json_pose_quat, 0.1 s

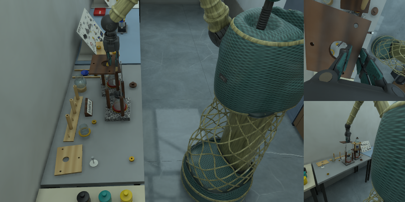R 668 -380 1133, 0 0 -100, -93 38 0, 24. Base. Camera 993 786 1972, -32 -65 -69, -91 42 2
{"arm": {"position": [0.668, -0.380, 1.133], "rotation": [0.001, 0.558, -0.830, -0.001], "gripper": 0.024}, "base": [0.000, 0.000, 0.000]}

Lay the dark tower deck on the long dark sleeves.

{"arm": {"position": [0.652, -0.373, 1.131], "rotation": [0.001, 0.558, -0.830, 0.001], "gripper": 0.010}}
